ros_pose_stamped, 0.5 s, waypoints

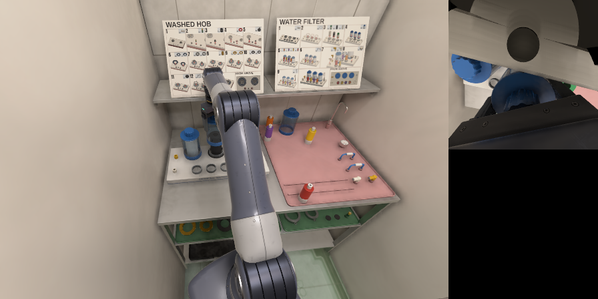R 655 -137 225, 0 0 -100, 22 -98 0, 92. Base. Camera 16 118 738, 64 -30 -70, -43 -90 0
pose: {position: {x: 0.6552, y: -0.1365, z: 0.2246}, orientation: {x: 0.994, y: 0.111, z: -0.001, w: 0.000}}
gripper: {position: 0.0916}
base: {forward: 0.0000, left: 0.0000, turn_left: 0.000}

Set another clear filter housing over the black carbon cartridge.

pose: {position: {x: 0.6556, y: -0.1369, z: 0.1549}, orientation: {x: 0.995, y: 0.104, z: 0.000, w: 0.002}}
gripper: {position: 0.0831}
base: {forward: 0.0001, left: 0.0003, turn_left: 0.000}
